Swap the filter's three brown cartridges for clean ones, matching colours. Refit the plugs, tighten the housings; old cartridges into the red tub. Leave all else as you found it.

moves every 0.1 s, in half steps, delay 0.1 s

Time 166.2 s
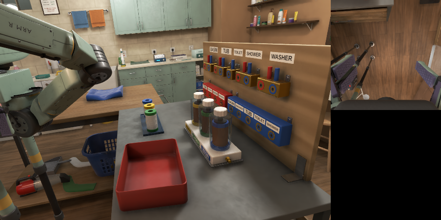C521 R413539324500600500513500401120e443515401

hold
B505500500
B518500500
B533500500
B540500500
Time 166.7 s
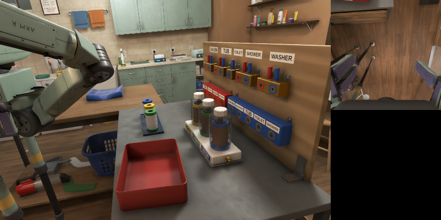C521 R417539324500600500513500401120e445515402

B534500501
B517500501
hold
hold
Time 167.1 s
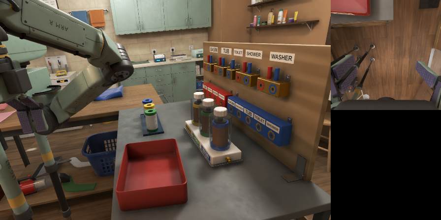C521 R430540326500600500513500401120e459515404

hold
hold
hold
hold
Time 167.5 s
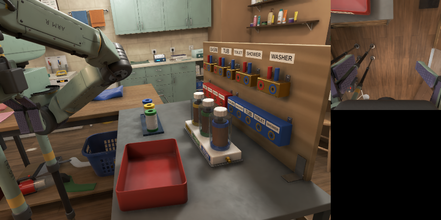C521 R429539326500600500513500401120e458515404

R525500519500500500460
R552500540500500500460
R577502559500500500460
R586502567500500500460
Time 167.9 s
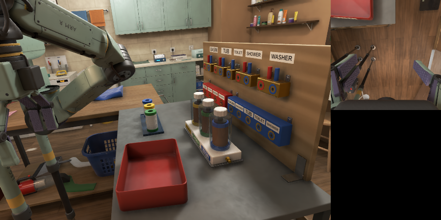C521 R436539331500600500513500401109e460516408

R593502572500500500460
R594500573500500500464e510516577
R593500572e501504578
R591500573e494498573
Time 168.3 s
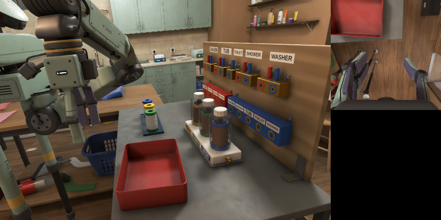C521 R455540346500600499513499401073e464521424

R593502572e491496569
R593502572e489498563
R594502573e486496557
R594500573e486496550
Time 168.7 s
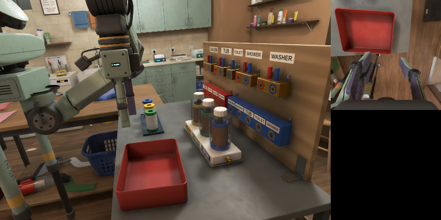C521 R474540361499600499513499401060e462521438

R593500572e489496537
R593500572e489498532
R596502572e490496526
R594502571e492496516
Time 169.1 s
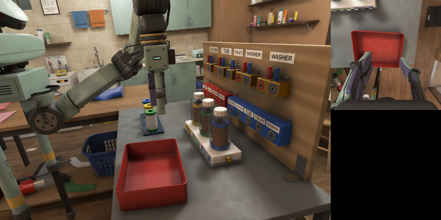C521 R494540376499600499513500401060e460521447

R593502572e495496509
R592502570e498498501
R596500572e501496492
R593500569e505496481
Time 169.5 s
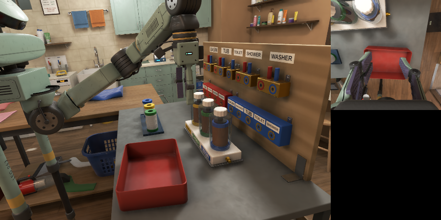C521 R514541390499600499513499401060e459520450

R594502571e509498470
R592506567e514500456
R576512554
R557516539
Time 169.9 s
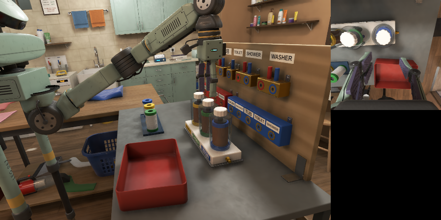C521 R533541405499600499513499401060e461520444

R529512518
hold
hold
R500498497
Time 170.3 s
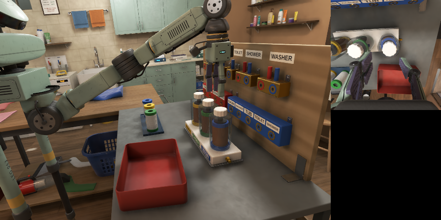C521 R538544409500600499513500401060e462521439

hold
hold
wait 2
R511512491500516500497
R520530484500530500500
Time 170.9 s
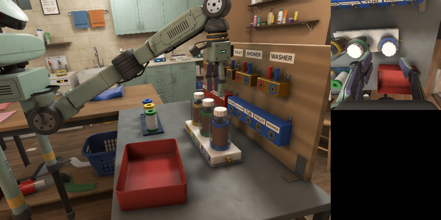C521 R538543408500600500513500401060e462521439

R517560486500538500500
R506576495500538500500
R500570503500540500500
R500550500500538500500
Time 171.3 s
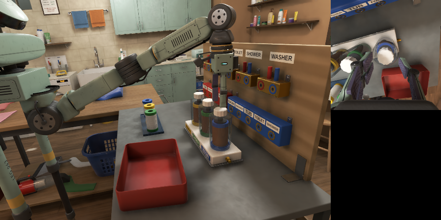C521 R541554406500600500489500401057e464527440

R502532499500524500500
R500522500
hold
hold
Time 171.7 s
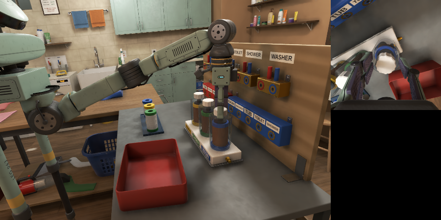C521 R541561406500600500471500404057e465530444

R498502501
R498494501500500500490
R498492501500500500490
R500494500500498500476
R500498500
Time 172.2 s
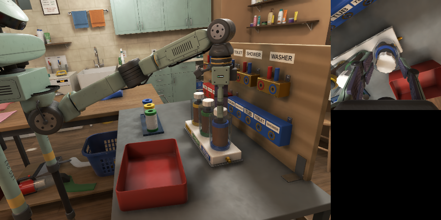C521 R541560406500600500471500404054e465530445

hold
hold
hold
hold
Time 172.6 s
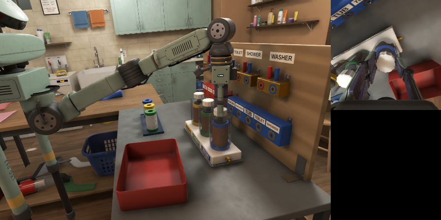C521 R541560406500600500472500404042e465530444

hold
hold
R501500502500462500500
R501500502500420500500
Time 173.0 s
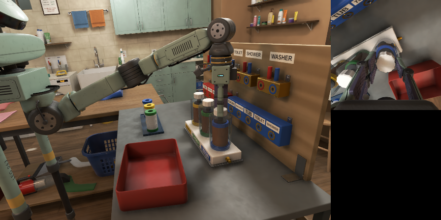C521 R541560406500600500472500404042e465530444

R500500500500392500500
R500500500500378500500
R500500500500378500500
R500500500500374500500
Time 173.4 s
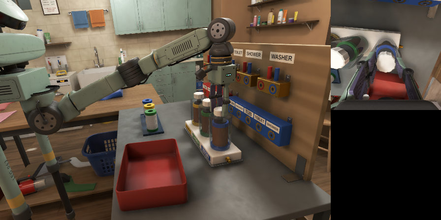C521 R541560406500600500537500407042e465529444

R500500500500378500500
R500500500500376500500
R500500500500374500500
R500500500500376500500
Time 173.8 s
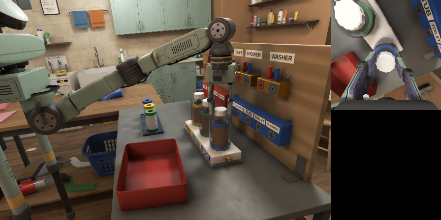C521 R541560406500600500596500471042e464528444

R500500500500378500500
R500500500500376500500
R500500500500376500500
R500500500500376500500
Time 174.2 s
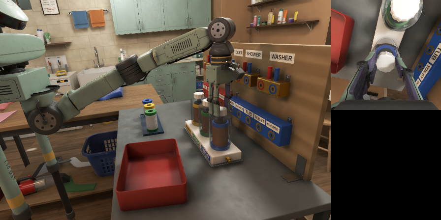C521 R541560406500600500583500555042e464527444

R500500500500376500500
R500500500500376500500
R500500500500376500500
R502500499500376500500
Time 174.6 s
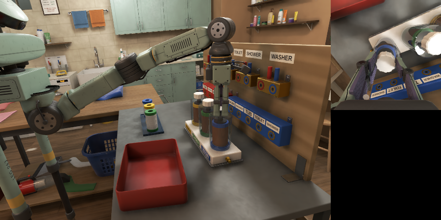C521 R541560406500600500510500599042e463525444

R502500499500376500500
R502500499500376500500
R502500499500376500500
R502500499500374500500
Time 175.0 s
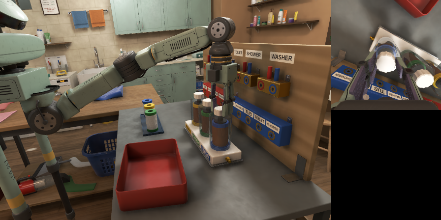C521 R541560406500600500430500572042e462523444

R502500499500374500500
R502500499500380500500
R502500499500394500500
R503500500500418500500
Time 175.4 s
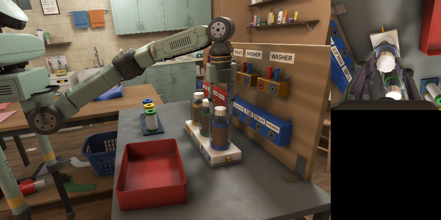C521 R541559406500600500400500491042e461521443

R501500502500452500500
R501500502500482500500
hold
hold
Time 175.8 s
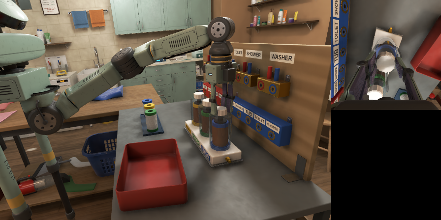C521 R541559406500600500411500454042e461520443

R502500499500500500510
hold
R500500500
hold
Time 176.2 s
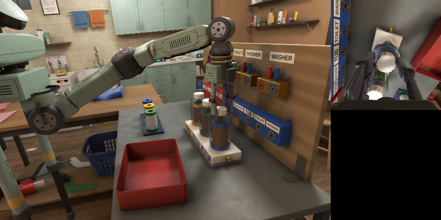C521 R541559406500600500411500454049e461521443

R500500500500508500500
R500500500500540500500
R500500500500578500500
R498500501500606500500
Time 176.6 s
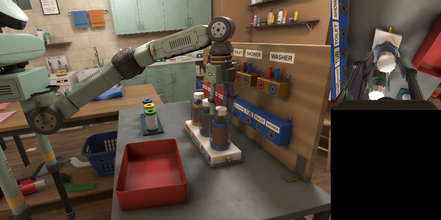C521 R541559406500600500407500464052e461521443

R500500500500620500500
R500500500500622500500
R500500500500626500500
R500500500500624500500
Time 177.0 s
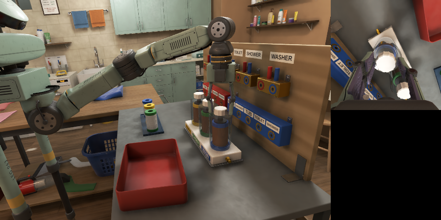C521 R541559406500600500409500542052e462523443

R500500500500626500500
R500500500500624500500
R500500500502626499500
R500500500500626500500
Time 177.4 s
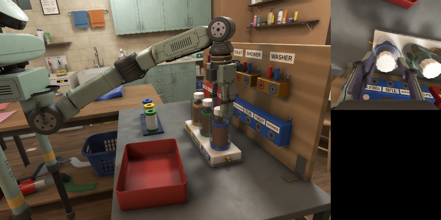C521 R541559406500600500475500597052e463525444

R500500500500628500500
R500502500500624500500
R500500500500626500500
R500500500500624500500
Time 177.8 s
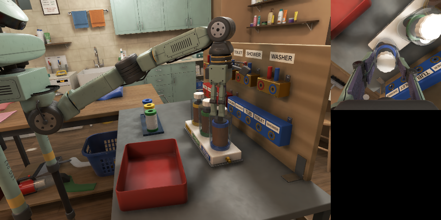C521 R541559406500600500560500580052e463526444

R500500500500626500500
R500500500500626500500
R500500500500626500500
R500500500500624500500
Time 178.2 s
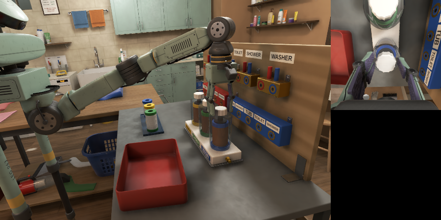C521 R541559406500600500600500504052e464527444

R500500500500626500500
R500500500500616500500
R500500497500600500481
R500500500500562500500
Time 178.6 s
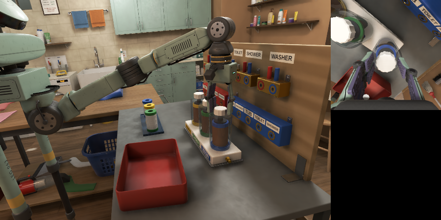C521 R541559406500600500568500427052e464529444

hold
hold
hold
hold
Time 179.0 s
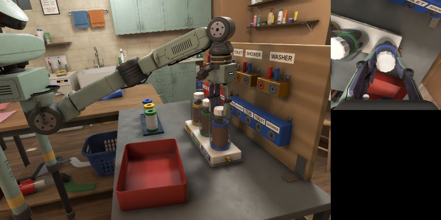C521 R541559406500600500545500411042e464529444

hold
hold
R500500500500494500500
R500500500500464500500
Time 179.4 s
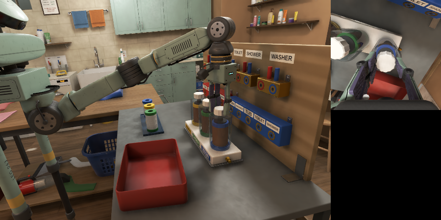C521 R541559406500600500546500411042e464529444

R500500500500428500500
R500500500500400500500
R500500500500390500500
R498500501500386500500
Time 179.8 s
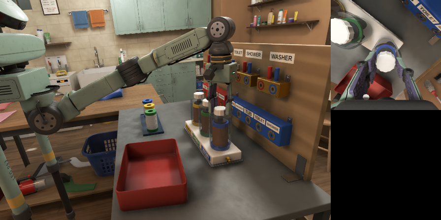C521 R541559406500600500579500439042e464528444

R498500501500386500500
R498500501500382500500
R498500501500382500500
R498500501500382500500
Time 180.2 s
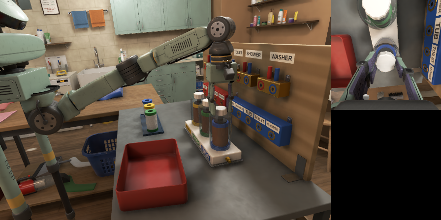C521 R541559406500600500599500515042e464527444

R498500501500382500500
R498500501500384500500
R500500500500386500500
R499500498500384500500
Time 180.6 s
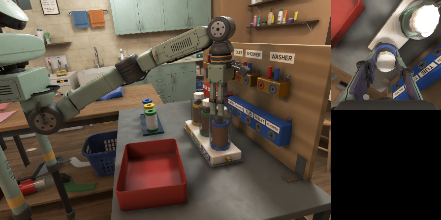C521 R541559406500600500555500583042e463526444

R499500498500384500500
R499500498500382500500
R500500500500382500500
R500500500500386500500
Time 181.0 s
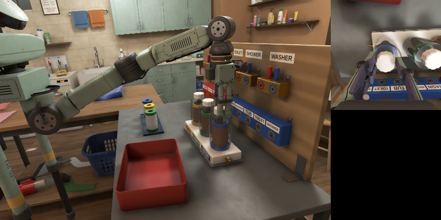C521 R541559406500600500475500597042e463524443

R500500500500384500500
R500500500500386500500
R500500500500382500500
R500500500500382500500
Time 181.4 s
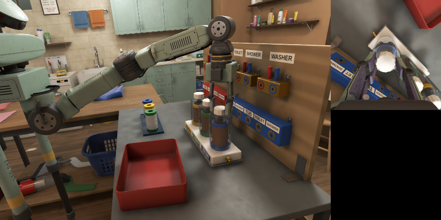C521 R541559406500600500413500549042e462523443

R500500500500384500500
R500500500500402500500
R500500500500424500510
R500500500500454500500
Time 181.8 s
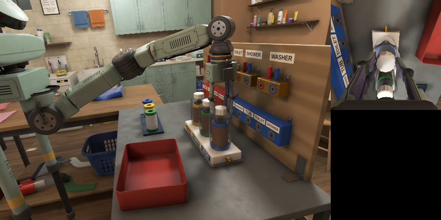C521 R541559406500600500404500473042e461521443

hold
hold
R500500500500508500500
R500500500500540500500
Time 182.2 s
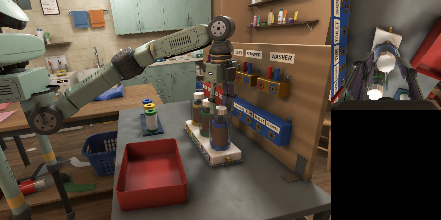C521 R541559406500600500411500454052e461521443

R500500500500578500500
R500500500500606500500
R500502500500618500500
R500500500500626500500
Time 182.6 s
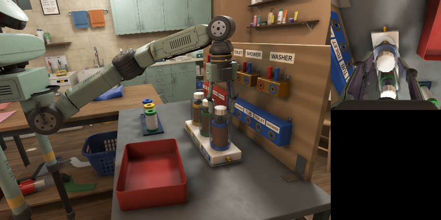C521 R541559406500600500400500499052e462522443

R500500500500626500500
R500500500500626500500
R500502500500624500500
R500500500500626500500
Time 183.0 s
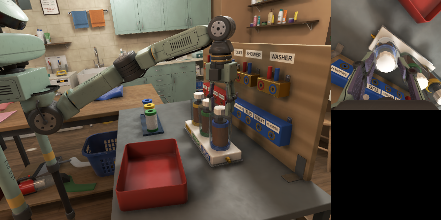C521 R541559406500600500436500577052e463524443

R500500500500624500500
R500500500500626500500
R500500500500624500500
R500500500500624500500
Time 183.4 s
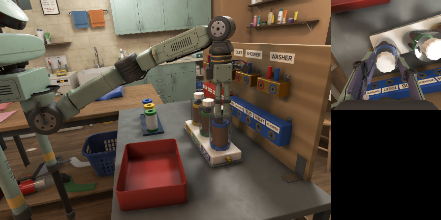C521 R541559406500600500520500598052e463525444

R500500500500626500500
R500500500500626500500
R500500500500626500500
R500500500500626500500
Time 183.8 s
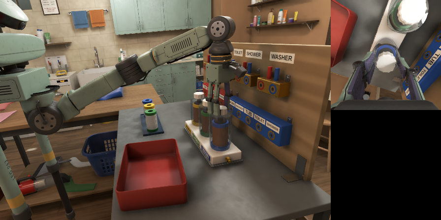C521 R541559406500600500588500547052e464527444

R500500500500624500500
R502500499500626500500
R500500500500624500500
R500500500500614500500
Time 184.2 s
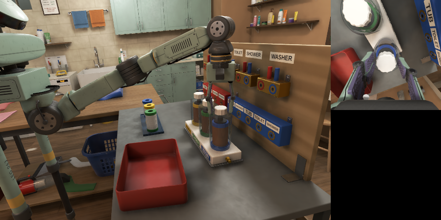C521 R541559406500600500592500460052e464528444

R500500500500600500481
R500500500500562500500
R500500500500524500500
R500500500
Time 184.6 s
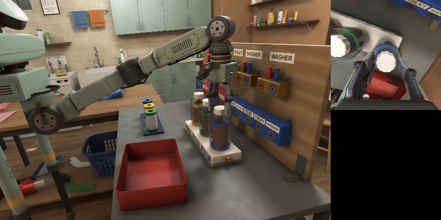C521 R541559406500600500547500412047e464529444

hold
hold
hold
hold
